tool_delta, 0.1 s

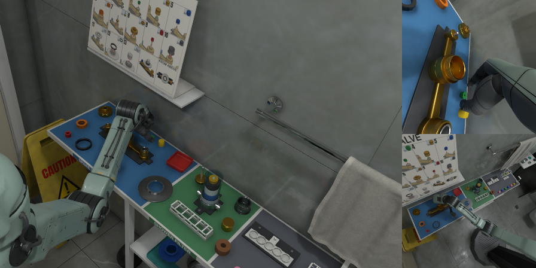R -85 953 1107, 48 86 16, -33 1 94, 23, tips 19 27 148, 20 86 150, 8 52 89, -14 48 79. Camera 988, 8 64 76, 99 -12 0

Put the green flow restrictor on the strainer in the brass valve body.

R498501514500500500494t500504500i500495500m500500500r500500500
